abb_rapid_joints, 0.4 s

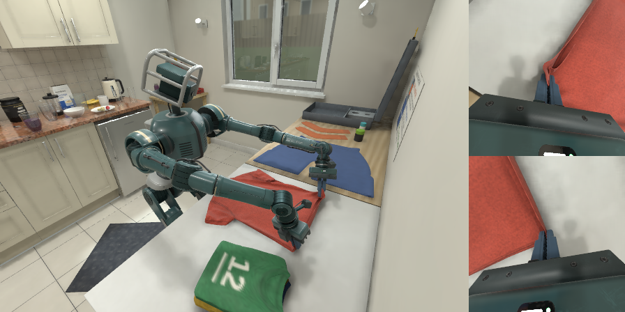R joints 97 10 -121 40 -55 59 -56, 680 -111 831, 24 22 -95, 96 -22 19, 3. L joints 75 23 -59 36 -88 75 -63, 679 200 831, 22 -52 -82, -93 -38 -1, 3. Torso joints 289. Base. Camera 797 -615 1460, -51 70 -49, 82 57 -3
T_ROB_R: MoveAbsJ [96.8,9.8,-121.5,40.3,-55.4,58.6,-55.6], vmax, fine, tool0;
T_ROB_R: g_MoveTo 3.4;
T_ROB_L: MoveAbsJ [75.0,23.2,-59.4,36.1,-87.8,75.3,-62.8], vmax, fine, tool0;
T_ROB_L: g_MoveTo 2.6;
Set_torso [288.9];
Set_base [0.0,0.0,0.0];

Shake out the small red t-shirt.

T_ROB_R: g_MoveTo 30.4;
T_ROB_L: g_MoveTo 29.6;
